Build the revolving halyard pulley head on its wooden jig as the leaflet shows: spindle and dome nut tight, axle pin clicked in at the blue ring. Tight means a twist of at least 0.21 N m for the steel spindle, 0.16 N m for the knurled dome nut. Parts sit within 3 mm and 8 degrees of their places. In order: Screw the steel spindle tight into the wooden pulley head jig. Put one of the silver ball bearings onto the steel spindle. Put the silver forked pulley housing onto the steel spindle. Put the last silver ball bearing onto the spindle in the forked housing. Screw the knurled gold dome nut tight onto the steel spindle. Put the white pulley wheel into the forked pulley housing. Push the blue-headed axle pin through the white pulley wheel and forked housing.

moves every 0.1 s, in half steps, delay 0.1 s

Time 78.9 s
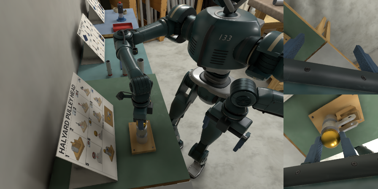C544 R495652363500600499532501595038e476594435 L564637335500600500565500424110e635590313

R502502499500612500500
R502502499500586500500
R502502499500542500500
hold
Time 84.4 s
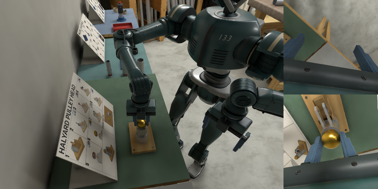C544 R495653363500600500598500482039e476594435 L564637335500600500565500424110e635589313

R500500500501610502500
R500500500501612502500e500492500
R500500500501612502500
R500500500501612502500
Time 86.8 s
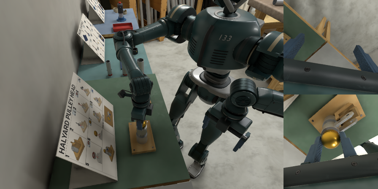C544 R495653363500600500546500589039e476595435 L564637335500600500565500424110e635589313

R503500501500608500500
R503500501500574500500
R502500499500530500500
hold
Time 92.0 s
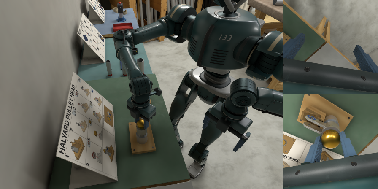C544 R495653363500600500561500421038e476594435 L564637335500600500565500424110e635589313

R500500500501610502500
R500500500501612502500
R500500500501612502500
R501500502501612502500
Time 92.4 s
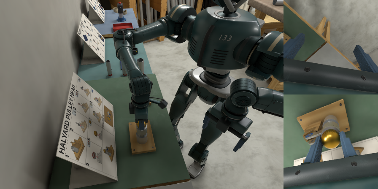C544 R495653363500600499472499404038e476594435 L564637335500600500565500424110e635589313

R501500502503612501500
R501500502502612499500
R501500502501610502500
R501500502503612501500
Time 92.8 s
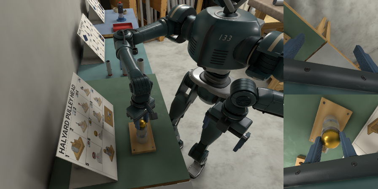C544 R495653362500600499415500447038e476594435 L564637335500600500565500424110e635589313

R501500502500612500500
R501500502500612500500
R501500502500610500500
R501500502501610502500
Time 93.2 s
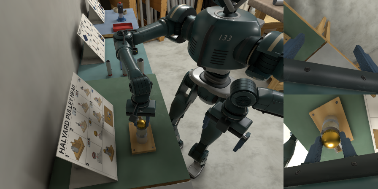C544 R495653362500600499404500527038e476595435 L564637335500600500565500424110e635589313

R501500502503612501500
R501500502503612501500e502496495
R501500502501612502500
R501500502501612502500
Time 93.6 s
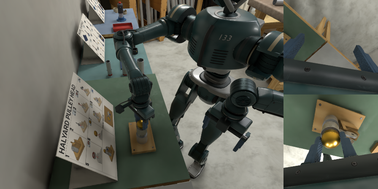C544 R495653363500600499456501590038e476595435 L564637335500600500565500424110e635589313

R503500501503610501500
R503500501503612501500
R503500501502612499500
R503500501502610499500
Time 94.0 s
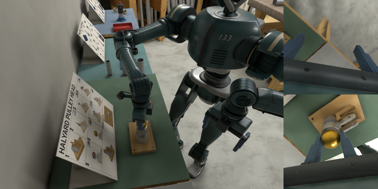C544 R495653363500600499537501593038e476595435 L564637335500600500565500424110e635589313

R503500501502610499500
R503500501502596499500
R502500499502552499500
hold
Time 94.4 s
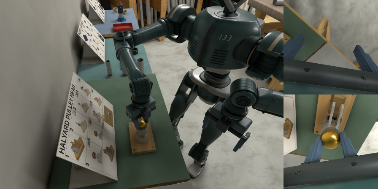C544 R495653363500600500585500553038e476596435 L564637335500600500565500424110e635589313

R502500499500502500500
hold
hold
R502500499500498500515
R502500499500498500509
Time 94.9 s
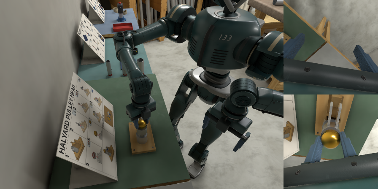C544 R495653363499600500586500552039e476596435 L564637335500600500565500424110e635589313

hold
R498500501
R498500501499484498500
R498500501499446498500
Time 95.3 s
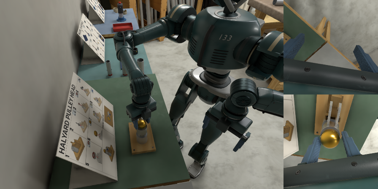C544 R495653363500600500583500556047e476596435 L564637335500600500565500424110e635589313

R500500500500412500500
R500500500500398500500
R500500500500396500500
R500500500500396500500
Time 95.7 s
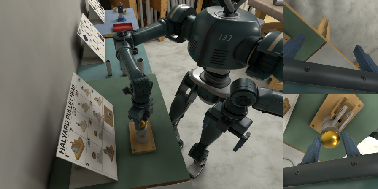C544 R495653363500600500526500597047e476596435 L564637335500600500565500424110e635589313

R500500500500396500500
R500500500500396500500
R500500500500396500500
R500500500501396497500
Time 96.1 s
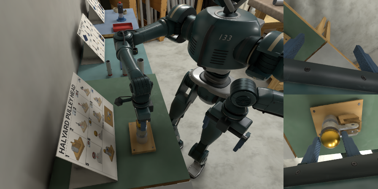C544 R495653363500600500451500587047e476595435 L564637335500600500565500424110e635589313

R500500500501396497500
R500500500500396500500
R500500500500396500500
R500500500499396498500
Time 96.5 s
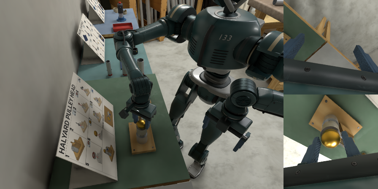C544 R495653363500600500407500536047e476595435 L564637335500600500565500424110e635589313

R500500500499396498500
R500500500499396498500
R500500500500396500500
R500500500500396500500
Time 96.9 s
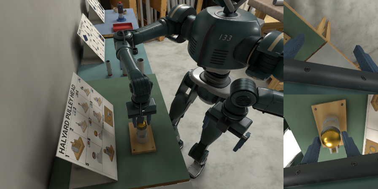C544 R495653363500600500413500451047e476595435 L564637335500600500565500424110e635589313

R500500500499396498500
R500500500499396498500
R500500500500396500500
R500500500500396500500
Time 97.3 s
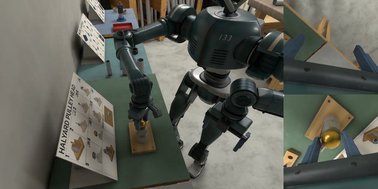C544 R495653363500600500472500404047e476594435 L564637335500600500565500424110e635589313

R500500500500396500500
R500500500499396498500
R500500500501396497500
R500500500502396499500
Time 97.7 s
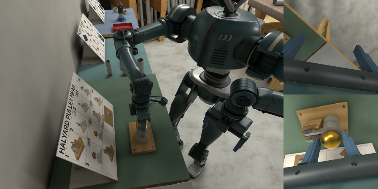C544 R495653363500600500539500408047e476594435 L564637335500600500565500424110e635589313

R500500500500398500500
R500500500500396500500
R500500500499396498500
R500500500499396498500
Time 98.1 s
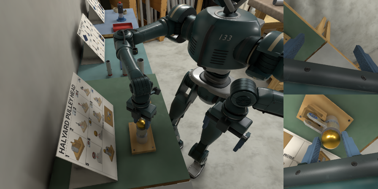C544 R495653363500600500596500471047e476594435 L564637335500600500565500424110e635589313

R500500500500412500500
R500500500500452500500
hold
hold
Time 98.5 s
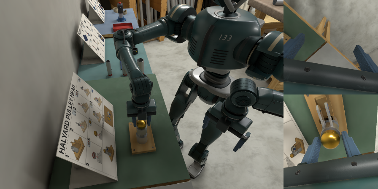C544 R495653363500600500599500512047e476594435 L564637335500600500565500424110e635589313

R500500500500502500460
R500500500500500500460
R500500500500500500460
R502500499500500500461
